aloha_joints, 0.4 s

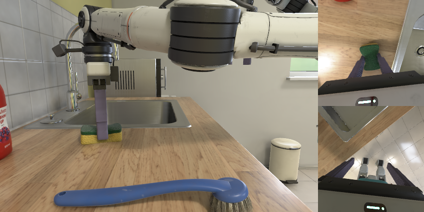R joints 126 0 -90 78 -55 97 -100, 366 68 1104, 0 0 -100, 0 -100 0, 128. L joints 86 61 -73 69 -97 102 -114, 510 490 932, 0 0 -100, 86 -50 0, 48. Torso joints 308. Camera 50 750 1085, 70 -70 -18, -71 -71 -1
[1.507, 1.067, -1.269, 1.198, -1.692, 1.788, -1.985, 0.37, 2.199, 0.001, -1.571, 1.366, -0.953, 1.690, -1.738, 1.00, 0.308]

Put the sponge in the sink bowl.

[1.564, 1.035, -1.253, 1.219, -1.688, 1.865, -1.933, 0.36, 2.199, 0.002, -1.571, 1.367, -0.953, 1.690, -1.738, 1.00, 0.308]
